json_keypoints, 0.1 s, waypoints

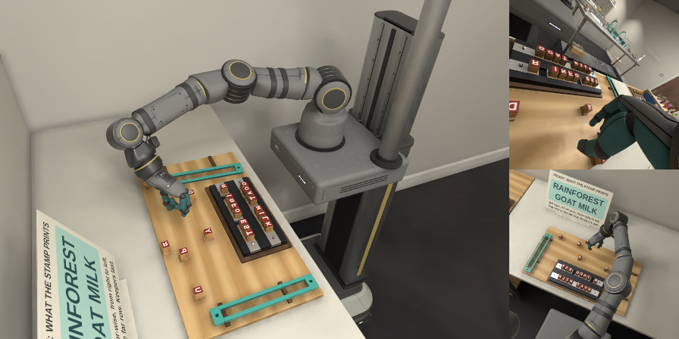R 532 132 81, 0 0 -100, -65 76 0, 15, tips 13 20 104, 13 59 105, 5 36 63. Base. Camera 655 797 754, -34 -70 -63, -92 40 5
{"arm": {"points": [531.5, 132.0, 201.3, 543.0, 118.3, 81.3, 520.2, 145.1, 81.2], "thumb": [13.0, 19.7, 104.4], "index": [12.9, 58.9, 105.4], "middle": [4.8, 36.0, 62.6]}, "base": [0.0, 0.0, 0.000]}

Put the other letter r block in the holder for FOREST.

{"arm": {"points": [577.0, 185.0, 196.4, 579.2, 167.7, 76.3, 574.1, 202.6, 76.4], "thumb": [13.0, 19.8, 104.4], "index": [12.8, 58.8, 105.4], "middle": [5.7, 36.9, 62.3]}, "base": [0.3, -0.7, 0.000]}
